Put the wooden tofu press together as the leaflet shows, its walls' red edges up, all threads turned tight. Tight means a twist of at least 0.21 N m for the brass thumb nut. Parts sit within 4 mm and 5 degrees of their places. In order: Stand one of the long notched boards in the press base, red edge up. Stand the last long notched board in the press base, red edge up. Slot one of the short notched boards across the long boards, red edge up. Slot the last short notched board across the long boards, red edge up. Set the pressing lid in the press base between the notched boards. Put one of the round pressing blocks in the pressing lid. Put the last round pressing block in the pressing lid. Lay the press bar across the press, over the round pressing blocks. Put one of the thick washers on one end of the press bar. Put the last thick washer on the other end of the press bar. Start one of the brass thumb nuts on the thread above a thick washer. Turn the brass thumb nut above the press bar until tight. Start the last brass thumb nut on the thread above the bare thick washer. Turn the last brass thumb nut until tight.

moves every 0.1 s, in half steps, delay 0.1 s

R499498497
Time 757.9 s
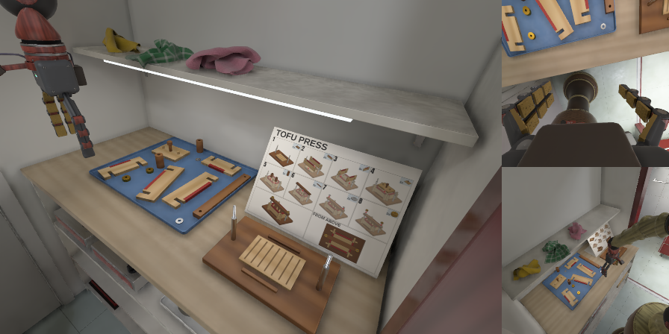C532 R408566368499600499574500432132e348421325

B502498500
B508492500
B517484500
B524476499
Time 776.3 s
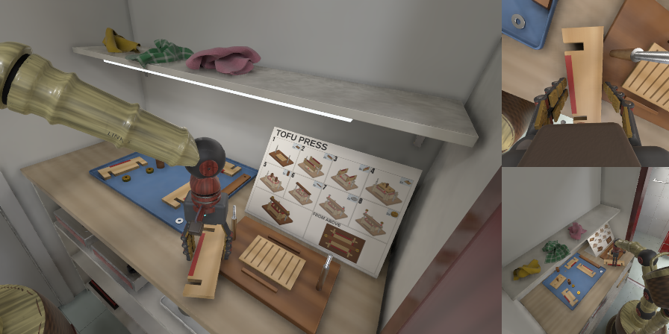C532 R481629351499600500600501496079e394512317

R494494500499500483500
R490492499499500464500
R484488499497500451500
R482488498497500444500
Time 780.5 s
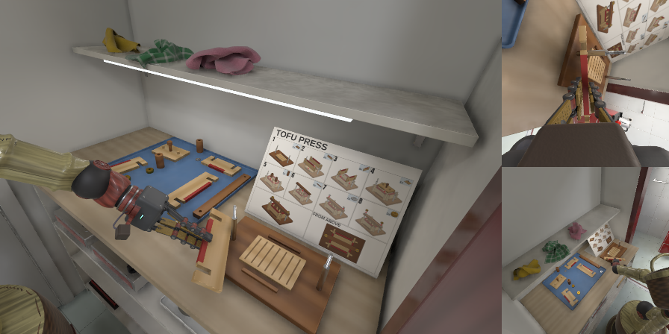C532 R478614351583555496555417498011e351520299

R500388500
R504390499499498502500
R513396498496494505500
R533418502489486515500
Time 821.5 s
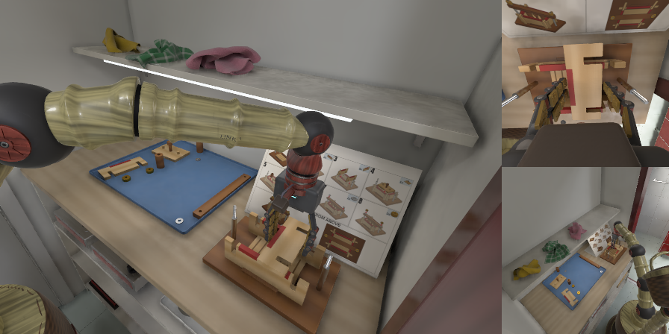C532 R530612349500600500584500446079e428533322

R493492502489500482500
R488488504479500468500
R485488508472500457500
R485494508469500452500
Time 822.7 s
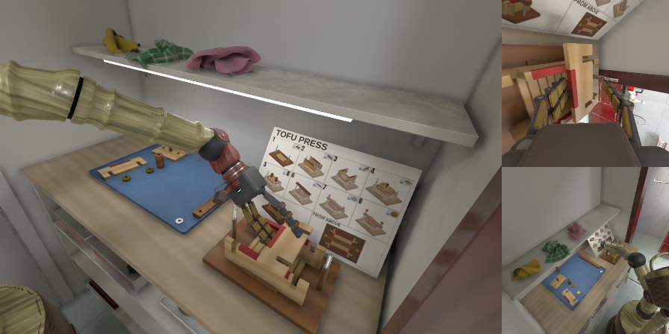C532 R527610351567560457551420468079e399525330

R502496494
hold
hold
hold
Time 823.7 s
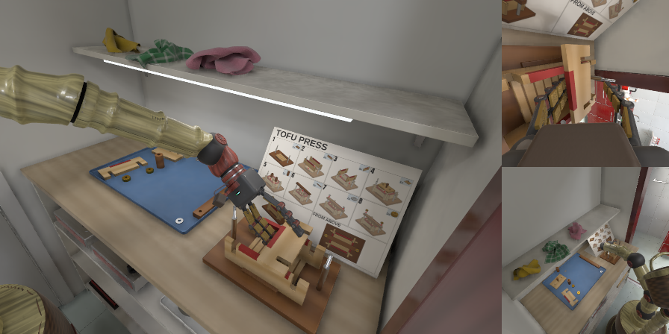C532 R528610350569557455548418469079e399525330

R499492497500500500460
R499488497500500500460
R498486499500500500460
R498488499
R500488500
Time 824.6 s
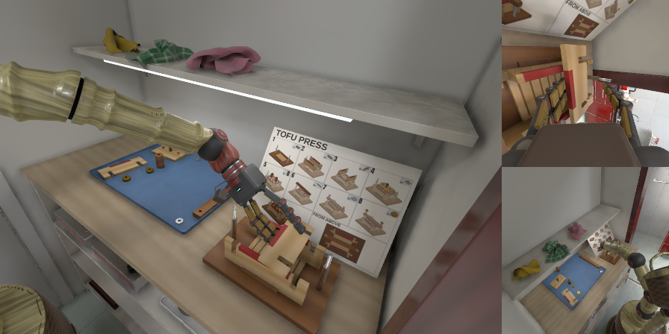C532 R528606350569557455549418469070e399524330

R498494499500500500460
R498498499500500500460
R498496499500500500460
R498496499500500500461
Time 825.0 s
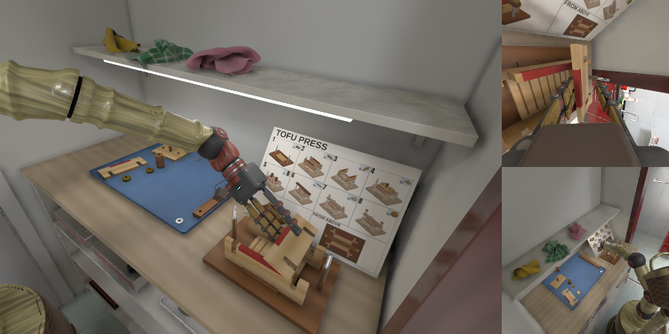C532 R528606350568558455549418469039e399524330

hold
hold
hold
hold
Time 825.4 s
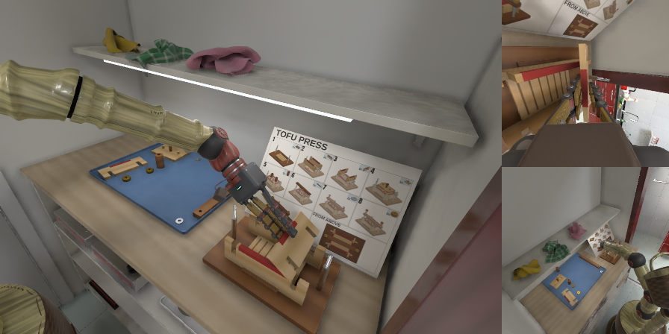C532 R528606350568557455549418469012e399524330

hold
R498492499501498503500
R501484496504498506500
R506474489513500519500
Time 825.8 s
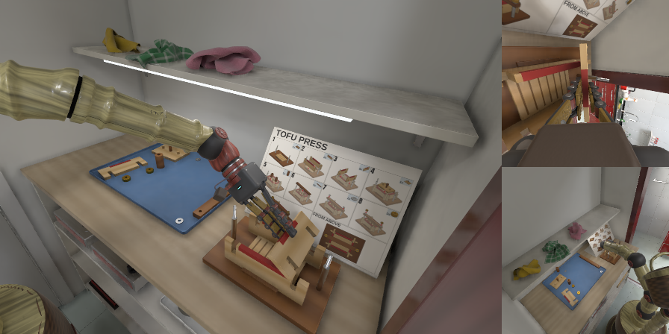C532 R528606350568558456549418470011e399524330

R513470481521502532500
R520468477528502543500
R525474476531500548500
R526478477532498550500
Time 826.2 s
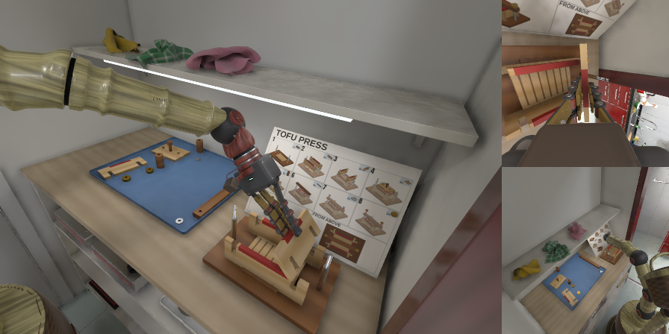C532 R531601347554576464564435459011e403521326

R525482476533500549500
R525486476533500549500
R523488476531500546500
R517490480525498538500
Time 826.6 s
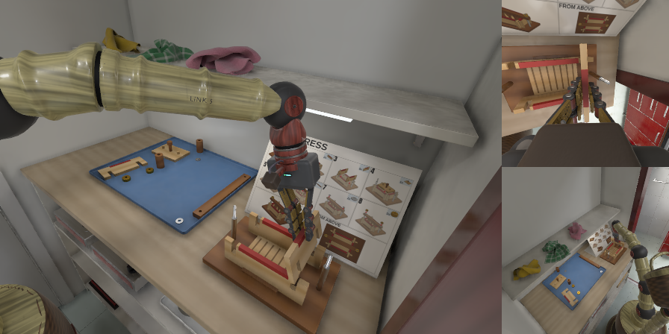C532 R537598343522596485581473448011e420526322

R511492485518500529500
R502494492510500516500
R497496497
hold
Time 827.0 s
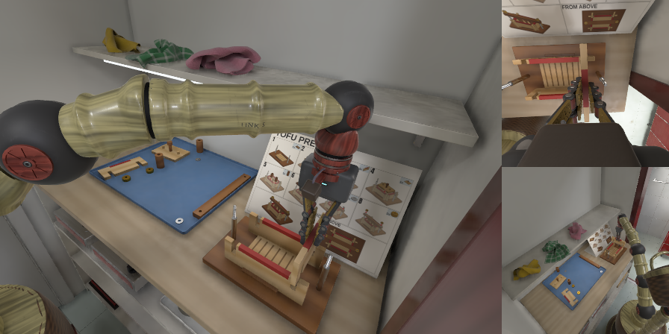C532 R540597340501600499584499446011e436538319

hold
hold
hold
hold
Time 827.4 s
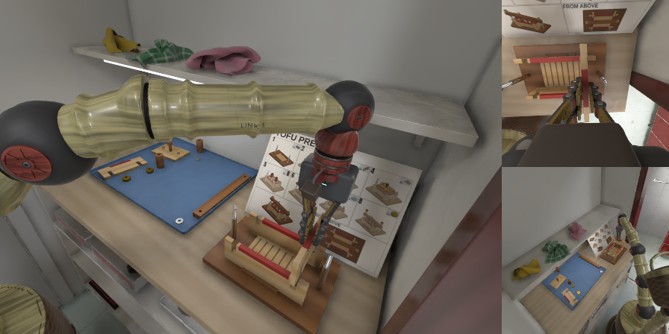C532 R540597339501600499584499446011e436538319

hold
R496494501
hold
R496496501
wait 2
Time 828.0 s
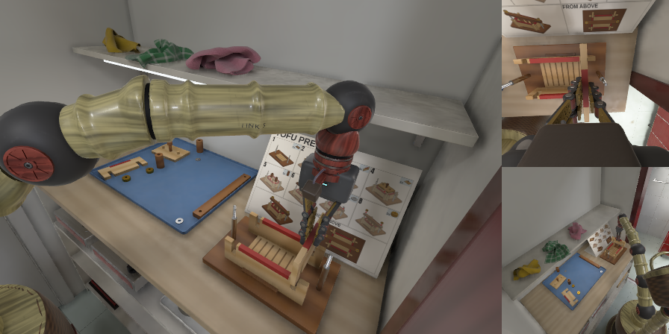C532 R540597339501600499584499446011e436538319

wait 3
R497508497497500501500
R497522497497500503500
R499538497e517526506
R498544499
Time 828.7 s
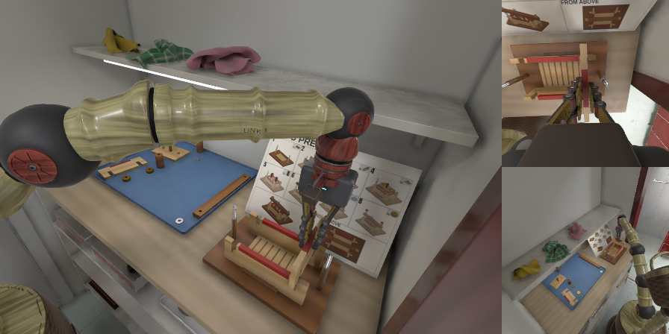C532 R540600339499600498584499446011e437539319

R496538499
R496524499
R496514499
R496512499
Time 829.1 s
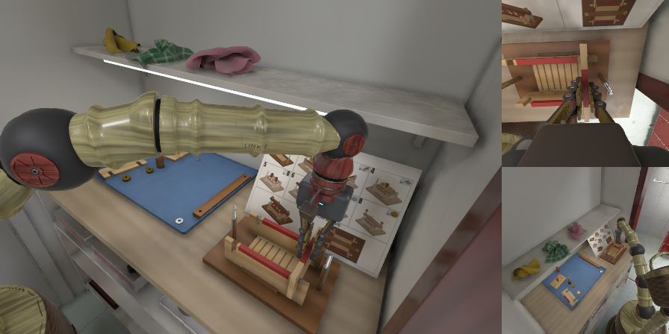C532 R540608339499600498584499446011e437540319

hold
hold
hold
R496506501497502495500
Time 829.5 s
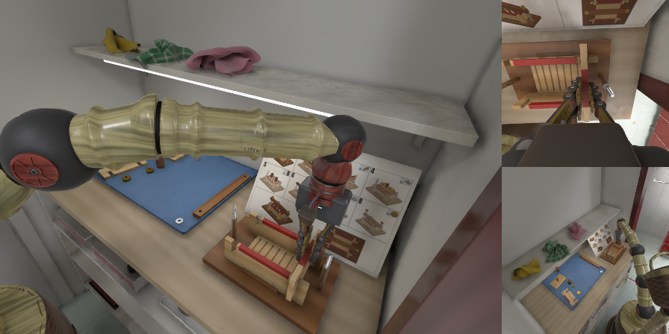C532 R540610339499600498584499446011e437540319

R496516501497502491500
R496516501
R498512499
R498512499
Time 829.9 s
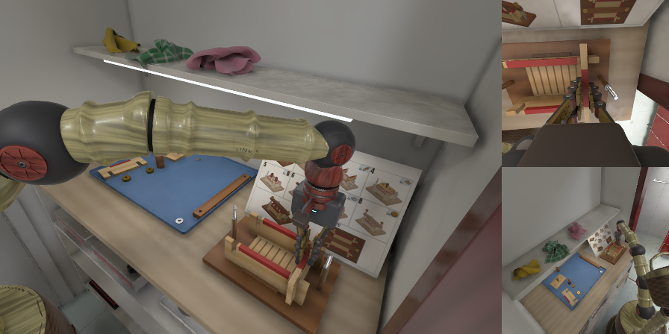C532 R540613339504600497584495446011e434538319

R498516499499500502500
R498516499501500504500
R498514499
R498504499501500503500
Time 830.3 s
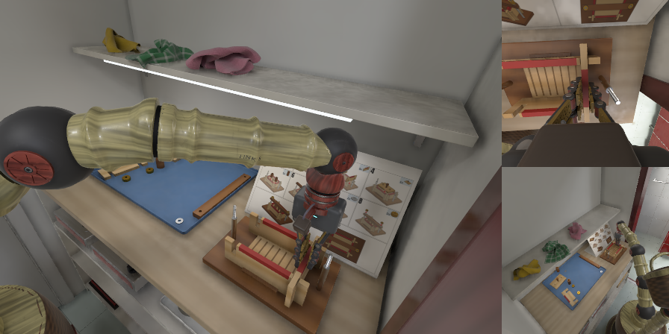C532 R540617339501600497584498446011e436539319

hold
hold
R496496499501500498513
hold
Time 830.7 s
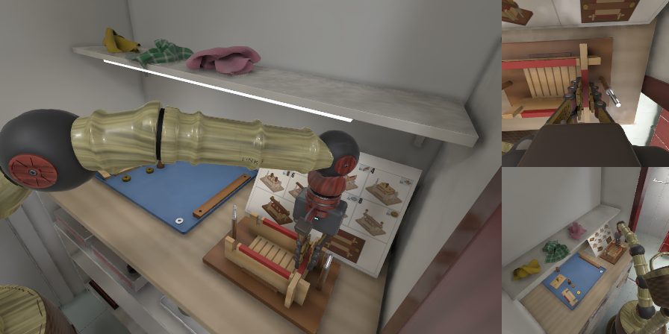C532 R540617339501600498584498446011e436540319

R496496499500500500500
hold
hold
hold
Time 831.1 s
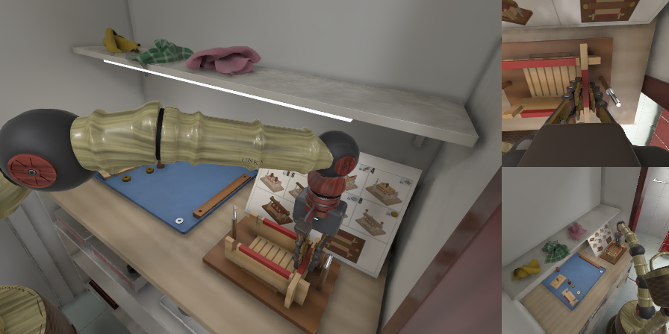C532 R540617339501600498584498446018e436540319

hold
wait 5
R496492501
R496474501
R496452501
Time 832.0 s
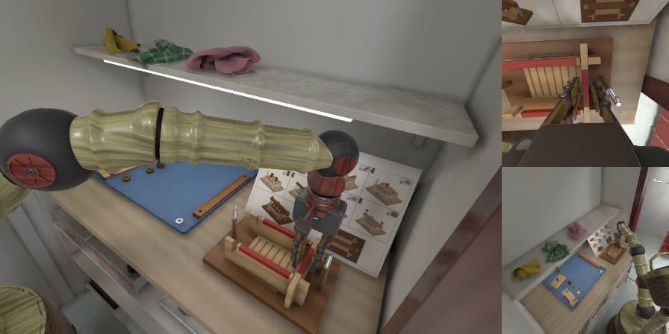C532 R540617339501600498584498446024e436540319

R498422499
R496406499
R496414499
R496438499
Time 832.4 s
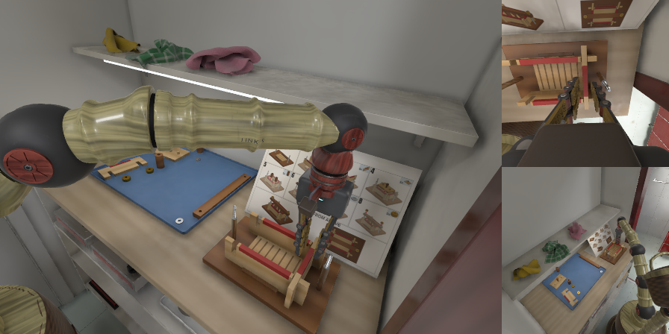C532 R540603339501600498584498446024e436538319

R498468499
hold
R496498501
hold
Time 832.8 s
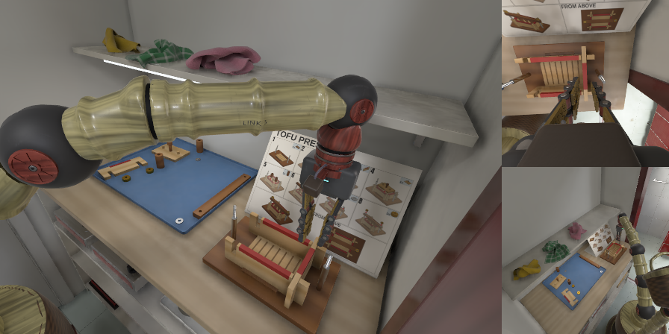C532 R540595339501600498584498446024e437539319

hold
hold
R477498513500500500540
R450498532500500500540
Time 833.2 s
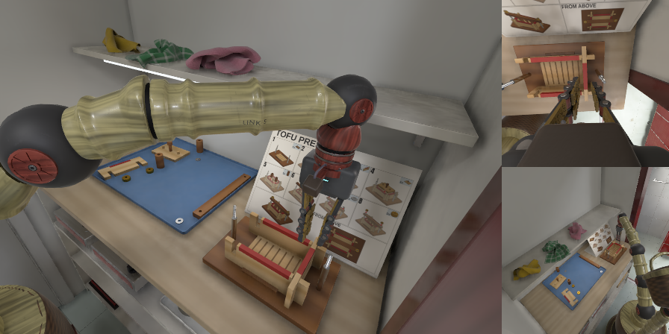C532 R540595339501600498584498446024e437539319

R416494557500502500540
R395494571500502500540
R384496578500502500540
R384498578502504501540
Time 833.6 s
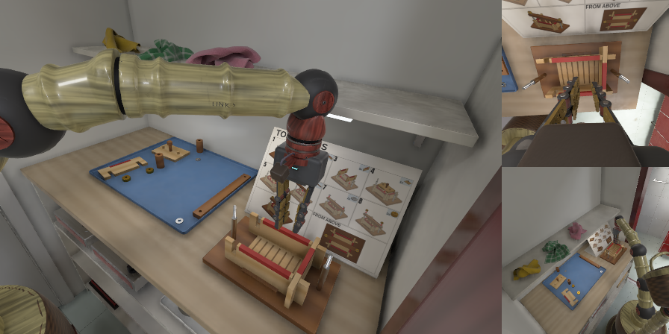C532 R525595349501600498583498445028e423527322

R386498578502504501540
R386500578501502503535
R386502578501502503500
R386506578
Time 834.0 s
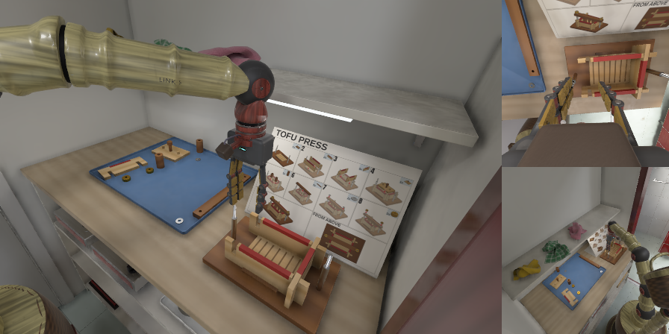C532 R499595368501600498582498443066e400516325

R386512578501504503500
R386520578
R388526579501502503500
R388526577503502503500
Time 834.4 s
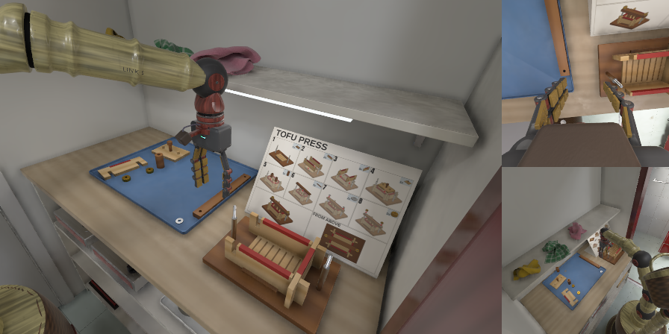C532 R478598383501600498581498441078e390513326

R388526577503504503500
R389526575
R390528578501502503500
R390528578501502503500
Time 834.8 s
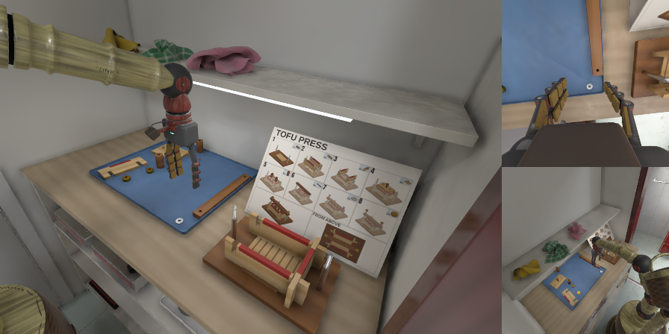C532 R454605399501600498580498440078e381511328

R390526578504502501500
R389526575504504501500
R389526575
R390528578501502503500
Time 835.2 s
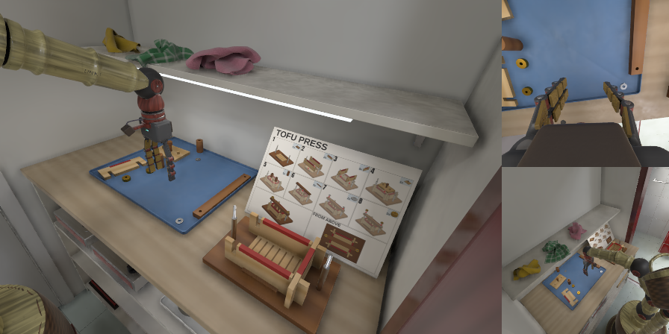C532 R431611416502600499578498438078e374511332

R392526578503502503500
R390526578503504503500
R389526575
R388528577501502503500
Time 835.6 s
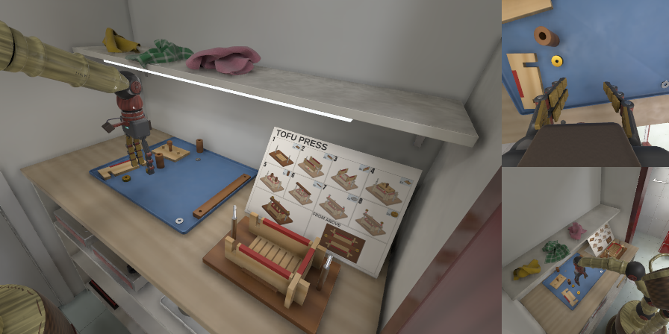C532 R408617432501600499577498436078e370514340

R390526578501502503500
R395524575503502503500
R415518561503502503500
R440512541
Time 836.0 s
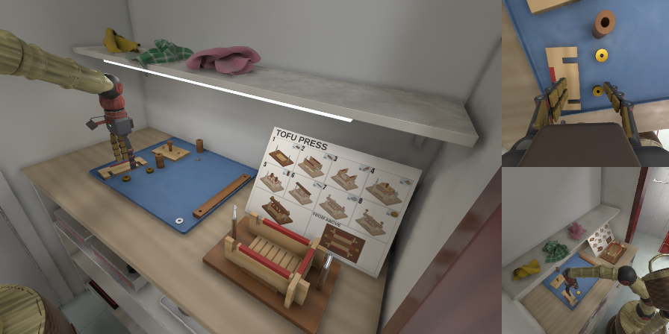C532 R385624449501600499576499435078e365518352

R470504522
hold
hold
hold
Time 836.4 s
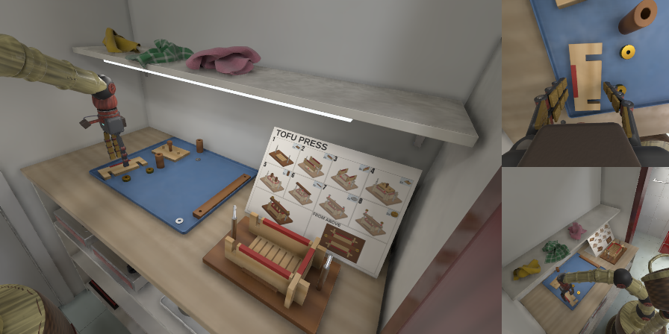C532 R377626455500600500576499434078e362520356

R501498498
hold
hold
hold
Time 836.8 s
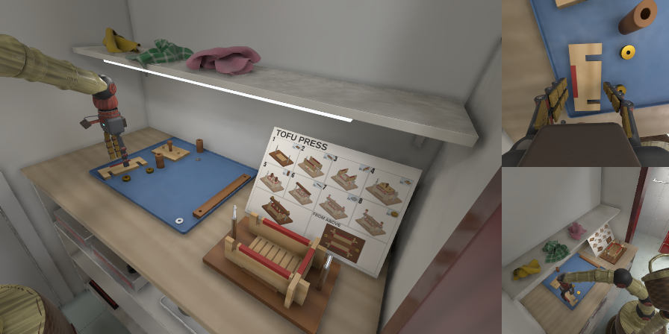C532 R377626455500600500576500434078e363520356

R501496496
R504496495
hold
hold
hold
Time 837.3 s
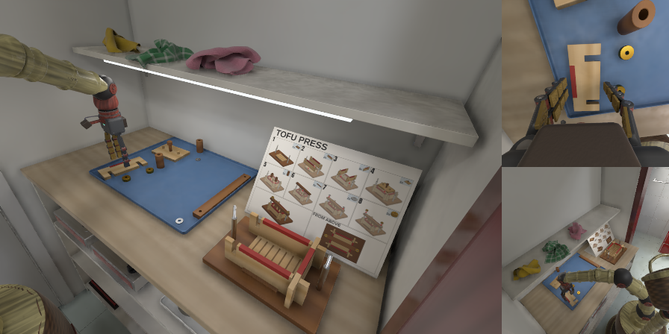C532 R378626454500600500576500434078e363520356

R503508497500502500500
R505518497
R505530497
R503530499
R499520496
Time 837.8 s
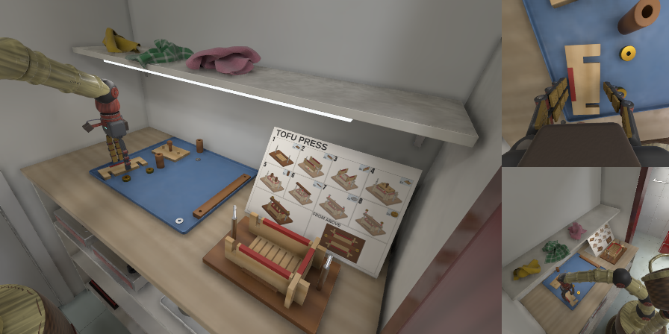C532 R378630454500600500575500434078e363521357

R499504497
hold
hold
R501496498500500500460
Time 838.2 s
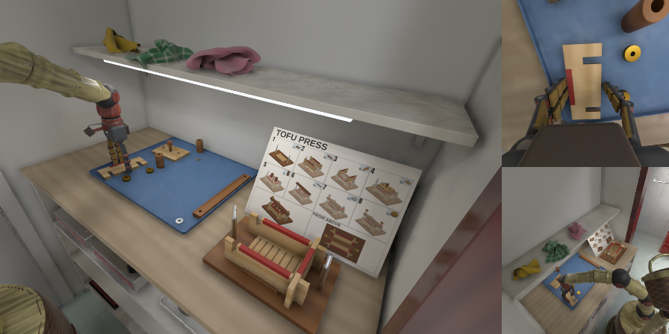C532 R378633454500600500575500434078e363522358

R501496498500500500460
R501496498500500500460
Re500518500
R499496496500500500460
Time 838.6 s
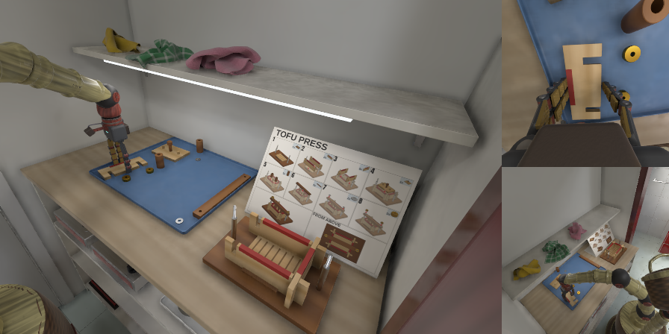C532 R378633455500600500575500434071e363522358

R499496496500500500490
R501496498500500500490
R501496498500500500490
hold
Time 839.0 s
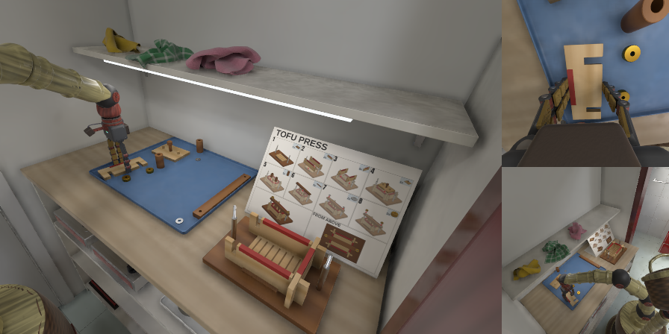C532 R378633454500600499575500434069e363523358

hold
hold
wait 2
R501490498
R501482498
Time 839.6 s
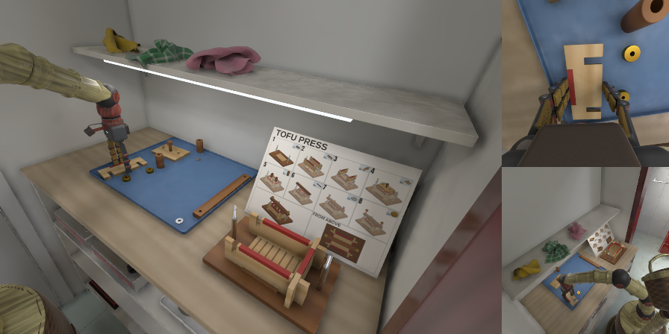C532 R378633454500600499575500434069e363523358

R501470498
R504460493
R518442483
R537428470
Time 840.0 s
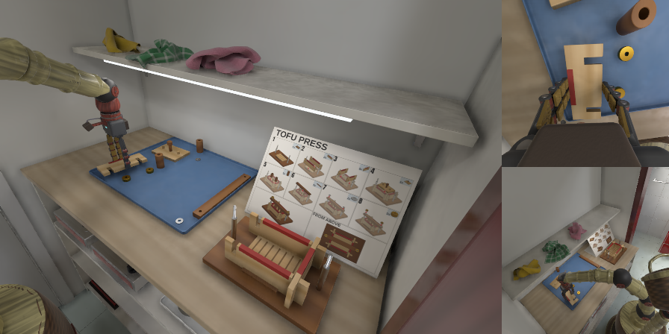C532 R379627454500600499575500434069e363521357

R561426455500498500500
R583436441
R598454431500498500500
R606468425498498499500
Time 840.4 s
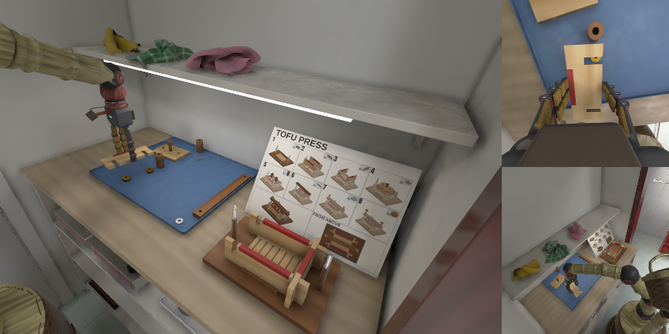C532 R396612442499600500576501435069e367515344

R609476424499496497500
R607478424
R607476424499496497500
R607476424
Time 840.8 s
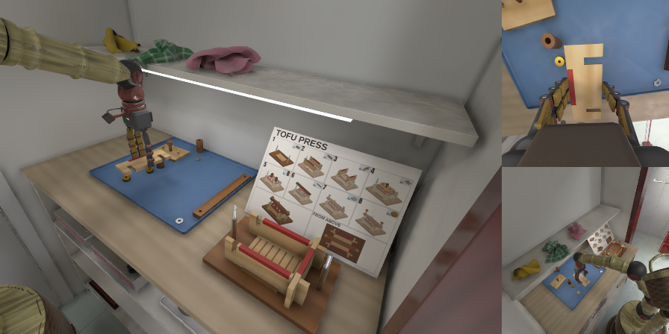C532 R415608428499600500577501436069e371513337

R609476424499498497500
R609476424499498497500
R609476424499496497500
R610476422
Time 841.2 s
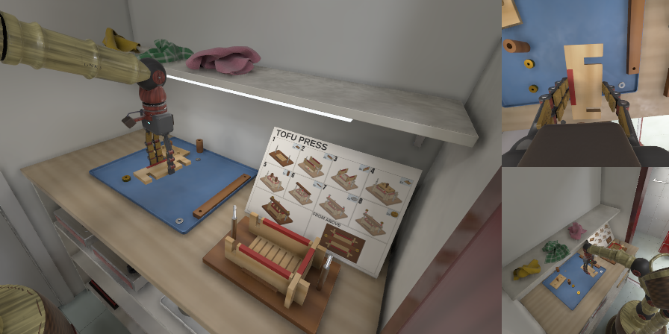C532 R438604413499600500579501438069e376511331

R610476422499498497500
R610476422499496497500
R609476424
R609478424497498497500
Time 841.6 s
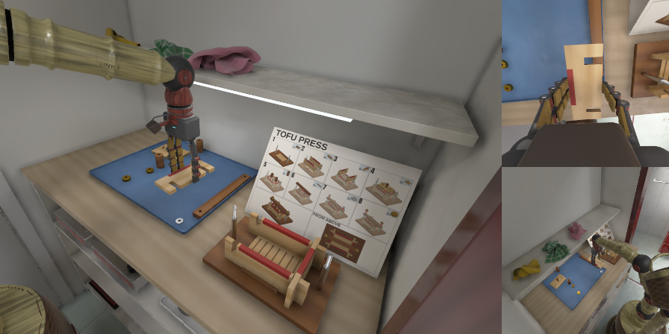C532 R461599397499600500580501440069e382511328

R609478424497498497500
R609478424498496499500
R609482424
R610488422499498497500
